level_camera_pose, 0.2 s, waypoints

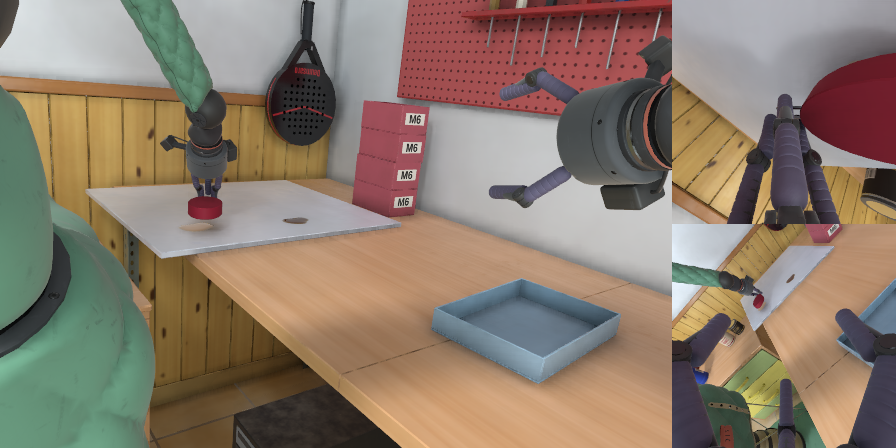R 199 46 541, -32 23 92, 95 9 31, 102. L -265 268 1139, -10 82 56, 15 57 -81, 18. Camera 336, 2 26 97, 100 -9 0
R550511385468523592595509531102 L434567535490582556515557419018

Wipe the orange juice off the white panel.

L428569538490582556515557419013
